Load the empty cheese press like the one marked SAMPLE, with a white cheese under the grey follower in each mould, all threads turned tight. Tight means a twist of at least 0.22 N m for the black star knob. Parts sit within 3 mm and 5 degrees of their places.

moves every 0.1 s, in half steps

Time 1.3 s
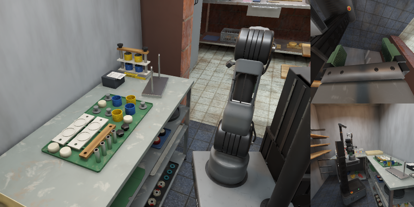C533 R605633489500600500504500600094e570558416

hold
B495500497
B484500489
B469501477
B456501467
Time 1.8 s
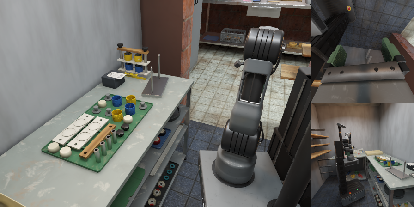C533 R618633487500600500509500600094e577558416

R504500499 B447502462
B444502462
B446502463
B453501469
B465501477
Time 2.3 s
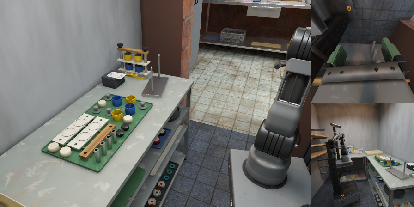C533 R657633478500600500522500598094e607558413

B480500487
B494500494
R496500502 B502500492
R496500502 B504500482
R500500500 B505500471
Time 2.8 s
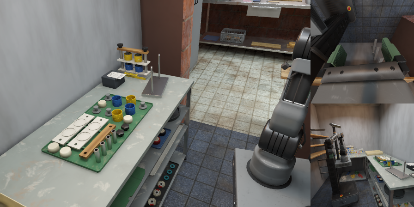C533 R663633476500600500527500596094e612558413

B506500461
B507500452
B508500444
R501500498 B510500438
B511500432
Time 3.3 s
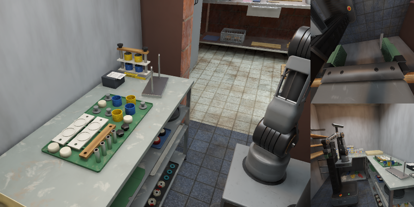C533 R673633467500600500546500589094e610558415

R500500500 B511499427
B512499423
B512499421
B512499420
B512499420
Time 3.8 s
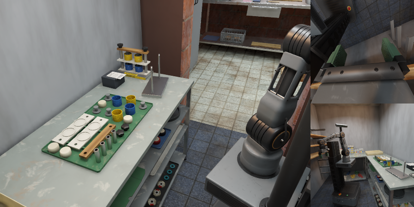C533 R684633450500600500570500571094e609558420

B512499422
B512499425
B511499429
B510499434
B509499441
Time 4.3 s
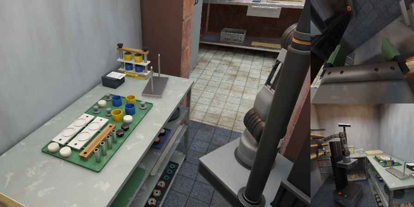C533 R690633435500600500585500552094e609558424

B508500450
B507500458
B506500466
B504500475
R501500502 B502500486
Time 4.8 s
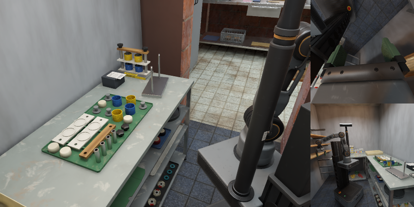C533 R691633424500600500593500538094e610558426

R501500502 B501500497
B503500507
B509500519
B515500531
B520501541
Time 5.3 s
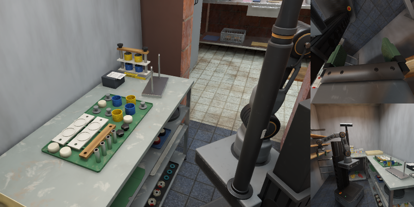C533 R688633434500600500590500543094e608558430

B525501550
R498500502 B529501556
B533502563
B536502571
B538503574
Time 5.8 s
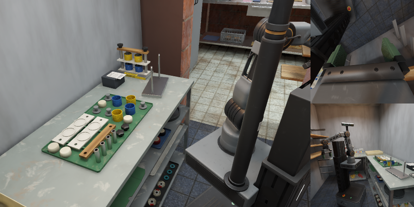C533 R672633469500600500577500563094e596558445

R500498500 B539503576
B540503578
B540503576
B539503575
B537503571
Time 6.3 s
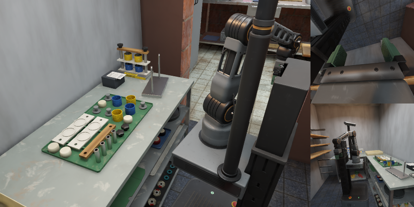C533 R641633506500600499555500583094e576558460

B534503566
B530502558
B526502549
B522501541
B518501532
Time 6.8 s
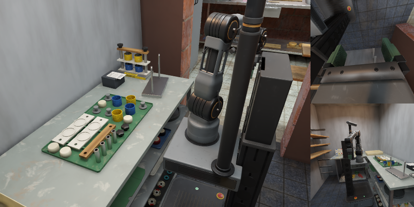C533 R615633524500600499537500593094e558558467

B512501523
B506501512
R504500498
hold
hold
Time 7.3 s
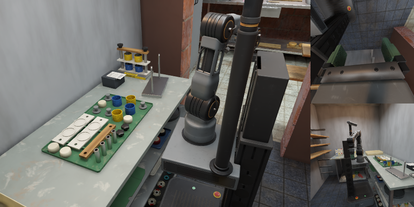C533 R611633526500600500535500594094e555558468

hold
R480494497500506500500 B500500500
R458490496500512500500
R428502491500518500500
R407516490500522500486
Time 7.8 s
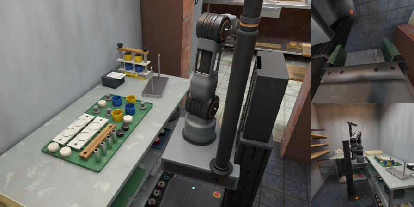C533 R599633525500600500544500590094e550558463

R397522489500526500500
R394524489499526502500
R396524490501524503500
R396522490501524503500
R392522488500524500500
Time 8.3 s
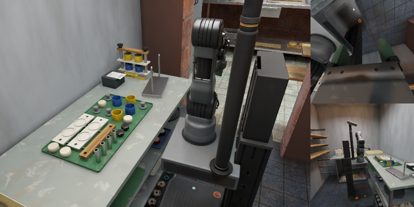C533 R570639522500600500564500577080e543558450

R394522489499524502500
R394522489501524503500
R393520487501524503500
R394520485499522502500
R394520485499522502500
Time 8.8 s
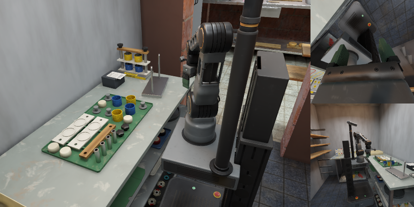C533 R542645518501600500580500561080e547559442

R393520484499522502500
R393520479499522502500
R396520479501522503500
R394520478501522503500
R394520475499522502500
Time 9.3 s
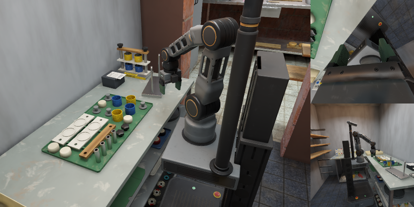C533 R513651512501600500590499543080e553558449

R394520475499522502500
R396520474499522502500
R396520474499522502500
R396522471499524502500
R396522471501524503500
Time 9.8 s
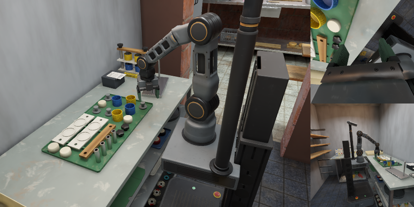C533 R488656505501600500597499524080e542558462

R396522471501524503500
R396522471499524502500
R396522471499524502500
R397524470499524502500
R397524470499526502500
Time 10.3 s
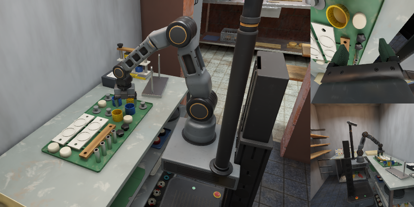C533 R457662496500600500600500499080e523562469

R396524471499526502500
R396524471499526502500
R397526473500526500500
R397526473500526500500
R397526473499526502500
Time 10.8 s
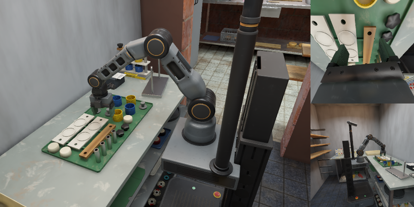C533 R430669488501600500597499475080e501573471

R406526473499526502500
R419528479499522502500
R446534486502514501500
R471536494502508501500
R488524500
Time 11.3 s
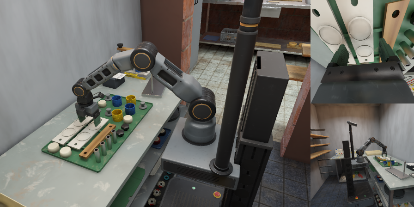C533 R415677484501600501592500461080e487585470

R496510502
R500504500
hold
hold
hold
R502520504
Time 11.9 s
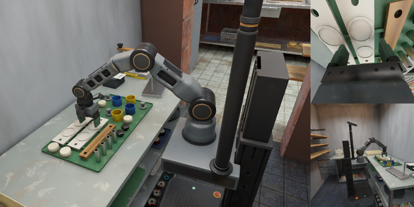C533 R414678484500600500592500461080e487586470

R505540508
R503548507498502499500
R500542504499502502484
R499528502
R500514500500500500500
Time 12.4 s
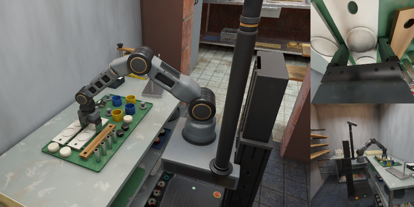C533 R415688485500600500592500460080e484590471

hold
hold
hold
hold
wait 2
R500478500
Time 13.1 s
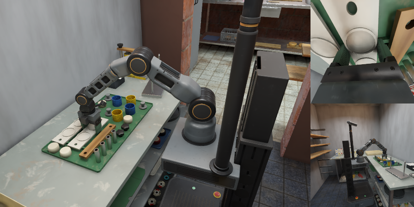C533 R415689485500600500592500460071e483591471

R502454504500498500500
R511436513500488500500
R521430527500476500500
R537436546498458499500
R549446565498442499500
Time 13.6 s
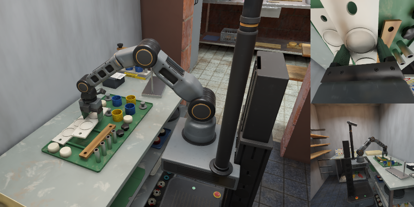C533 R419673491500600500598500478071e491582473

R555454576500436500500
R558456578501434498500
R561458577501432498500
R558458578500432500500
R558456578500432500500
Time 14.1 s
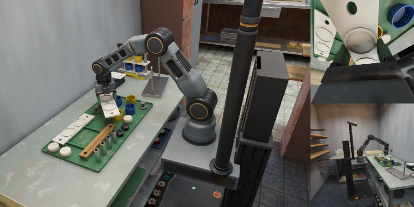C533 R435661512500600499591500540071e504573479

R559456576501432498500
R559456576501432498500
R558456578500432500500
R558456578500432500500
R556458577503432499500
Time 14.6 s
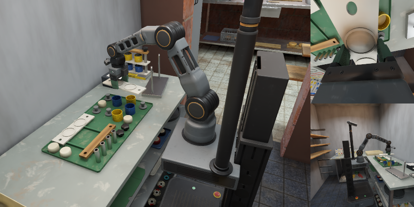C533 R451649533500600499548501587071e514569485

R556458577503432499500
R558456578501430498500
R558456578500430500500
R558462578500430500500
R560472581501428498500
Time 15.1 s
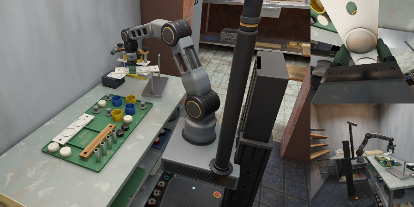C533 R467638554500600500484500599071e520569491

R562484582501428498500
R562492582501426498500
R562494582502424501500
R561494584502424501500
R562496582501428498500
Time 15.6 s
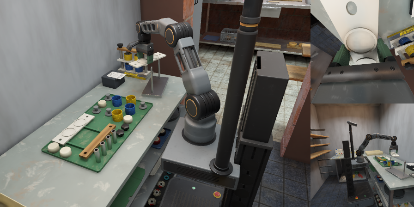C533 R484635578500600500424500565071e523575503

R557498575501434498500
R548502564500442500500
R531514545502460501500
R519526526503476499500
R510520511501488498500
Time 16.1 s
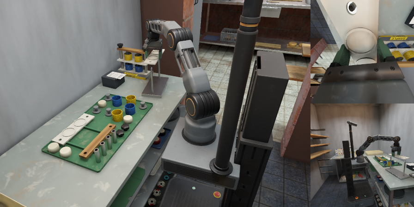C533 R495638593500600500403500524071e525583513

R502508501
R498502499
hold
hold
R501510498
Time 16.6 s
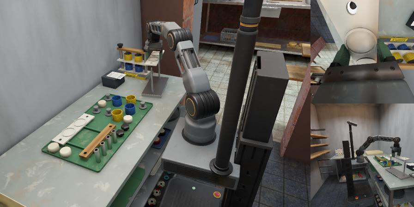C533 R496639593500600500403500523071e525584514

R502522497
R501528498
R501530498
R500538500
R500548500
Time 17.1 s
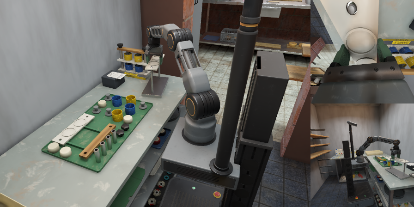C533 R496647593500600500403500523071e525584514

R500558500
R500566500
R500570500
R500572500
R500570500
